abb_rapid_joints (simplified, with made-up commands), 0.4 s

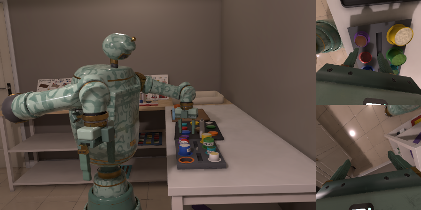R joints 97 98 -78 102 136 -125 48, 341 -563 192, 1 0 -100, -1 100 0, 110. L joints 75 37 -70 121 124 -131 36, 400 135 97, 0 0 -100, 100 -2 0, 56. Torso joints 310. Base. Camera 751 -1143 490, -36 91 -19, 93 36 -4
T_ROB_R: MoveAbsJ [97.0,98.3,-77.7,102.4,136.0,-124.8,47.6], v10, fine, tool0;
T_ROB_R: g_MoveTo 110.0;
T_ROB_L: MoveAbsJ [74.9,36.5,-70.1,121.0,124.2,-131.2,36.2], v10, fine, tool0;
T_ROB_L: g_MoveTo 56.3;
Set_torso [310.0];
Set_base [0.0,0.0,0.0];

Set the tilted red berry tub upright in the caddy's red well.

T_ROB_R: MoveAbsJ [97.0,98.3,-77.5,102.5,136.3,-125.2,47.9], v10, fine, tool0;
T_ROB_L: MoveAbsJ [68.2,38.5,-62.7,122.5,120.7,-127.9,30.8], v80, fine, tool0;
Set_torso [309.0];
